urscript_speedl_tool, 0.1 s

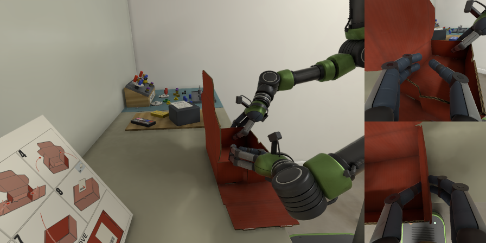R 169 353 755, -64 77 -7, -3 7 100, 3, tips 0 -7 142, 12 12 144, -12 14 145. L 143 316 576, -52 8 85, 84 18 50, 15, tips 0 16 145, 12 -15 146, -12 -18 147. Base. Camera 399, -2 35 94, 100 6 0

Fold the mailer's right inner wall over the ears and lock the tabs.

speedl(in_tool([-0.007, 0.003, 0.001, 0.50, 0.09, 0.38]), a=5) # right
rq_move(255) # right
set_thumb([0.000, -0.052, 0.032]) # right
set_index([0.000, 0.046, 0.019]) # right
set_middle([0.000, 0.052, 0.021]) # right
speedl(in_tool([0.000, 0.000, 0.000, 0.00, 0.00, 0.00]), a=5) # left
rq_move(224) # left
set_thumb([0.000, 0.000, 0.000]) # left
set_index([0.000, 0.000, 0.000]) # left
set_middle([0.000, 0.000, 0.000]) # left
set_base([0.000, 0.000, 0.00])
